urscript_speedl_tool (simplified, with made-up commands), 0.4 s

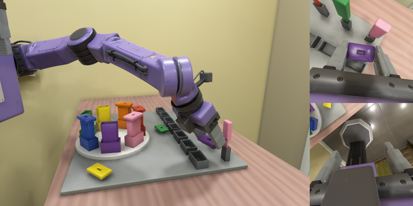R -271 -3 297, 0 100 0, -14 0 -99, 94. L 140 225 463, 49 81 32, 55 -1 -84, 54. Base. Camera 1174, 0 27 96, 100 1 0

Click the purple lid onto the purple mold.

right: speedl(in_tool([0.000, 0.000, 0.000, 0.00, 0.00, 0.00]), a=5)
right: rq_move(0)
left: speedl(in_tool([-0.051, -0.142, -0.163, 0.50, 0.00, -0.71]), a=5)
left: rq_move(138)
set_base([0.000, 0.000, 0.000])
